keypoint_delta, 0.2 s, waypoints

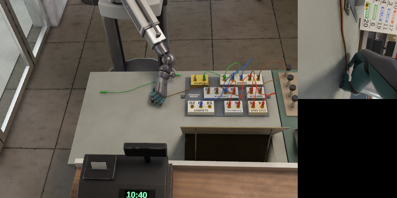R -123 1486 1237, -73 64 -25, 32 0 -95, 8, tips 17 29 103, 18 66 105, 6 37 86, -8 31 78, -19 32 71. Base. Camera 1484, -7 76 64, 100 9 0

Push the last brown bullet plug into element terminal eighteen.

R499502500504502495501502505t500504501i500496500m500500500r500500500l501500500 B500500500
